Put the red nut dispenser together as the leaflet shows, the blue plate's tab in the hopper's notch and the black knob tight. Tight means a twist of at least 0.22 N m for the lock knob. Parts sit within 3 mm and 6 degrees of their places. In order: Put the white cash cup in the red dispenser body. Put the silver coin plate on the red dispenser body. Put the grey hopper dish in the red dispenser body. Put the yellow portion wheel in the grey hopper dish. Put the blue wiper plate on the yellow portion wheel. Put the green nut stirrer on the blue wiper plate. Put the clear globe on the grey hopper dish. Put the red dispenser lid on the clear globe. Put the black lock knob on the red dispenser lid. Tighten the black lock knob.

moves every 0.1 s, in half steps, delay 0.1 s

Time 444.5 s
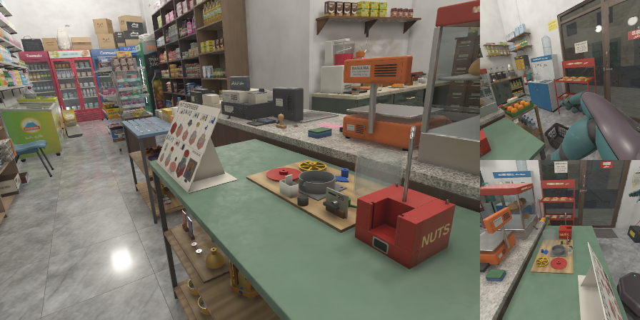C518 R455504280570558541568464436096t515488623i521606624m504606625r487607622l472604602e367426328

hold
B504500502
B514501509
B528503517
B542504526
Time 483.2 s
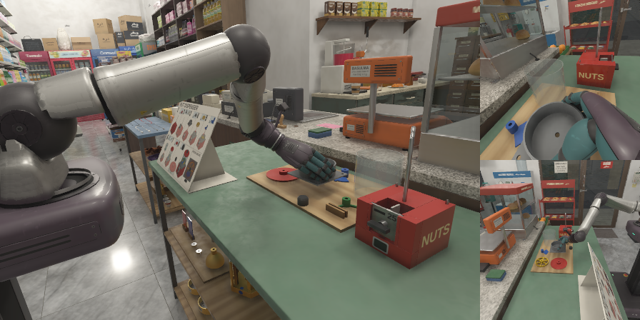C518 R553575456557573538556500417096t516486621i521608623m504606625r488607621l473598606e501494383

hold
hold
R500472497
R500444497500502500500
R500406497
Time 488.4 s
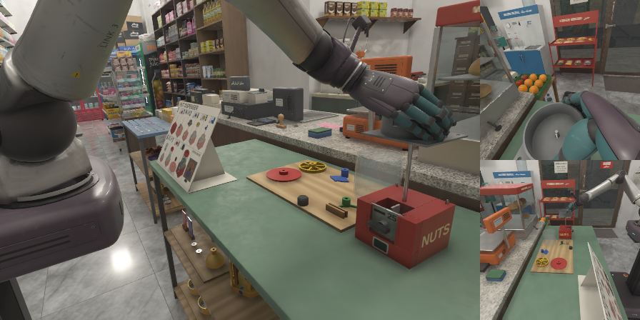C518 R580528383560573533549499413096t515485621i521607623m503605626r488606622l472600605e486460324

R497502497501500496500
R497502497501500496500
R498504499
R498506499503502497500t499514503i499488503m502490501
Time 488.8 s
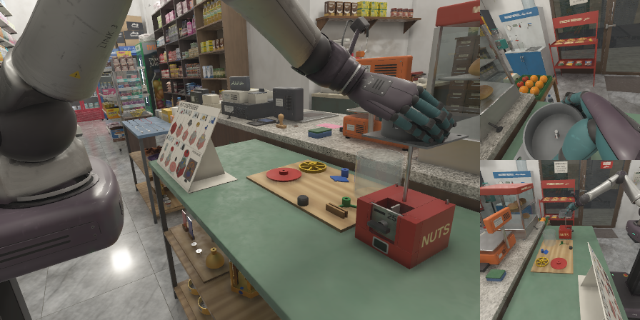C518 R580529383562571533548499413096t515485621i521607623m503605626r488606622l472600605e486460323

R498508499
R497508500
R497508500
hold
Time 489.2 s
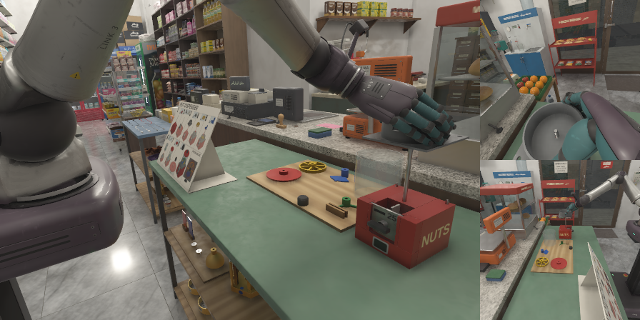C518 R580530383563570534548499412096t516485621i521607623m504605626r488606622l472600605e486460323

R498498499
hold
hold
hold
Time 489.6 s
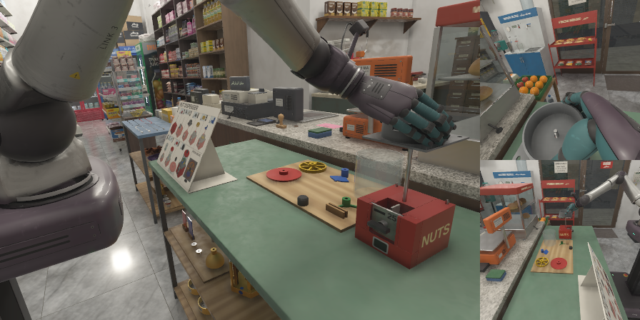C518 R580530383563570534548499412096t516485621i521607623m505605626r488606622l472600605e486460324

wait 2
R497498500
hold
R497498500498498499500
Rt496514503
hold
R497498500
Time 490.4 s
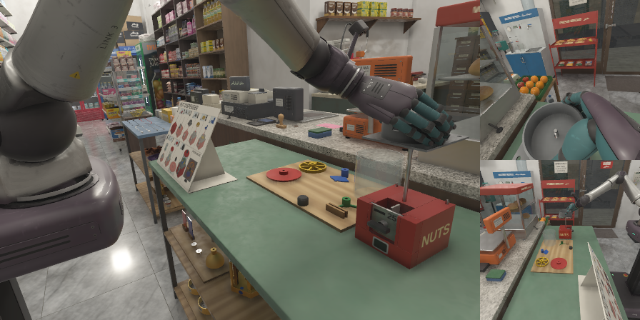C518 R580530383563570534548498413096t515485621i521607623m504605626r488606622l472600605e486460323

hold
R496498499500498500500
R496498499
Rt499514503
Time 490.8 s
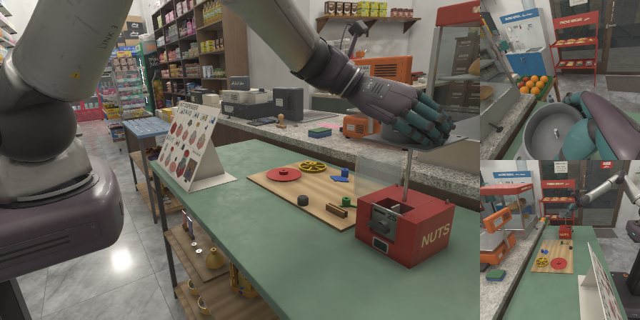C518 R580530383563570534549498413096t514485621i521607623m504605626r488606622l472600605e486460323

hold
R496498502
R494500501
R494502501
R497504500t500514503m500490501
